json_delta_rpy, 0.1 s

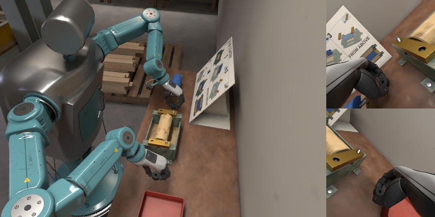R 490 -208 54, 0 0 -100, 100 4 0, 20, tips 14 29 124, 24 63 125, 6 65 125. L 490 194 37, 0 0 -100, -100 0 0, 21, tips 14 -30 124, 24 -67 125, 6 -65 124. Base. Camera 581 -613 767, -13 72 -68, 98 19 2

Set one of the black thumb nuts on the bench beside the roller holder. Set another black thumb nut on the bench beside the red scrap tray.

{"right": {"position": {"x": -0.1, "y": 0.1, "z": -7.8}, "rotation": {"roll": 0.2, "pitch": 0.0, "yaw": -0.4}, "grip": 0.05}, "left": {"position": {"x": 0.1, "y": 0.2, "z": -3.5}, "grip": 0.06, "thumb": {"thumb_x": -0.5, "thumb_y": 2.5, "thumb_z": 0.5}, "index": {"index_x": 0.0, "index_y": -1.5, "index_z": 0.0}, "middle": {"middle_x": 0.0, "middle_y": -1.0, "middle_z": 0.0}}}
